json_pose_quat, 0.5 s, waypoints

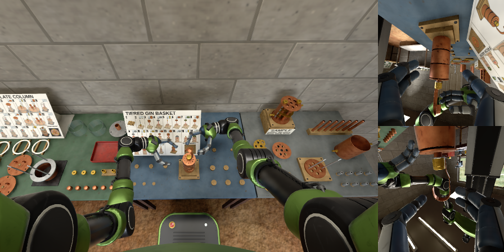R 451 -25 249, -77 64 5, -64 -77 0, 55, tips 0 -37 146, 12 36 147, -12 36 146. L 453 93 149, -29 -82 -50, 94 -33 0, 85, tips 0 52 145, 12 -50 146, -12 -50 146. Base. Head 0 58. Camera 103 0 1000, 53 0 -85, 0 -100 0
{"right": {"position": [0.451, -0.025, 0.249], "rotation": [0.249, -0.647, 0.233, 0.682], "gripper": 0.055, "thumb": [0.000, -0.037, 0.146], "index": [0.012, 0.036, 0.147], "middle": [-0.012, 0.036, 0.146]}, "left": {"position": [0.453, 0.093, 0.149], "rotation": [0.290, 0.708, 0.499, -0.407], "gripper": 0.085, "thumb": [0.000, 0.052, 0.145], "index": [0.012, -0.050, 0.146], "middle": [-0.012, -0.050, 0.146]}, "base": [0.000, 0.000, 0.000], "head": [-0.001, 1.013]}

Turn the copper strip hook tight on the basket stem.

{"right": {"position": [0.424, -0.005, 0.251], "rotation": [0.249, -0.644, 0.237, 0.683], "gripper": 0.056}, "left": {"index": [0.012, -0.051, 0.146]}}
